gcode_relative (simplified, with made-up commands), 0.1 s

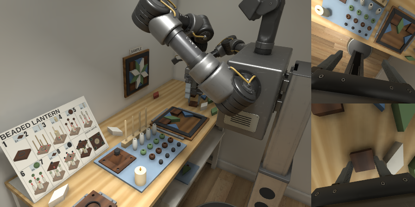R 472 -442 27, 0 0 -100, -97 -23 0, 58. L 299 59 353, 0 0 -100, 18 -98 0, 110. Base. Camera -61 939 779, 47 -75 -47, -84 -54 3

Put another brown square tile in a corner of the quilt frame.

T1 G91 G1 X0.2 Y0.0 Z9.3 A0.0 B0.0 C0.0 S48.5
